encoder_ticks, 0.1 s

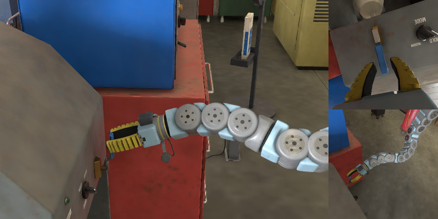R joints 24 4 -25 23 -10 -14 -41, 832 -1 949, 95 1 -31, -1 100 0, 40. Torso joints 272. Base. Camera 637 969 1533, 5 -89 -45, -100 -6 0
2326,2096,1765,2310,1937,1890,1578,40,272,0,0,2048

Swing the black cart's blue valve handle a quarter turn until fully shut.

2343,2103,1768,2296,1936,1899,1593,39,272,0,0,2048
